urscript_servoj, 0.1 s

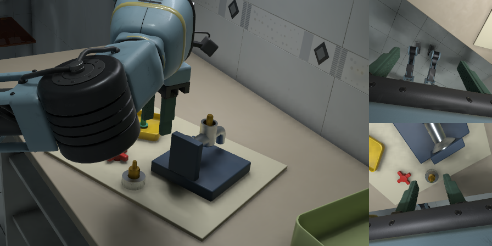R joints -6 110 52 103 106 -95 -133, 476 -440 134, 1 0 -100, -33 -94 0, 48. L joints 156 12 -77 88 -60 108 -96, 427 7 290, 0 0 -100, 0 -100 0, 110. Torso joints 262. Base. Camera -211 -945 603, 73 48 -48, 59 -80 10
servoj([-0.0971, 1.9161, 0.9059, 1.7946, 1.8490, -1.6532, -2.3126]) # right
rq_move(145) # right
servoj([2.7174, 0.2027, -1.3460, 1.5306, -1.0468, 1.8852, -1.6687]) # left
rq_move(0) # left
set_torso([0.262])
set_base([0.000, 0.000, 0.0000])

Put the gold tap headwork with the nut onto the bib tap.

servoj([-0.0947, 1.8380, 0.8723, 1.9458, 1.8060, -1.6189, -2.2284]) # right
servoj([2.7172, 0.2023, -1.3466, 1.5295, -1.0477, 1.8855, -1.6696]) # left
set_base([0.000, 0.000, 0.0001])
